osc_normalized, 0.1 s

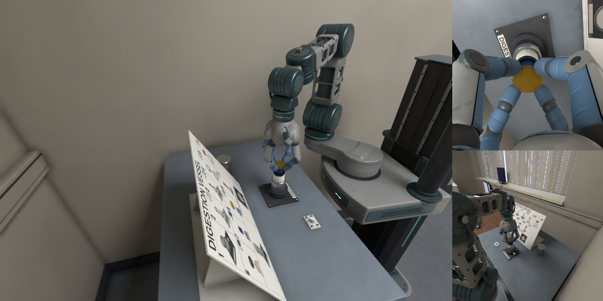R 382 53 138, 0 0 -100, 57 -82 0, 32, tips 0 -25 156, 24 0 157, 0 26 157, -26 0 157. Base. Camera 588 607 572, -5 -84 -54, -99 11 -7

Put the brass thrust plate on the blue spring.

[0.000, 0.000, 0.000, 0.000, 0.000, 0.000, 0.58, 0.000, -0.053, 0.015, 0.095, -0.006, 0.037, 0.013, 0.094, 0.037, -0.101, -0.006, 0.038, 0.000, 0.000, 0.000]
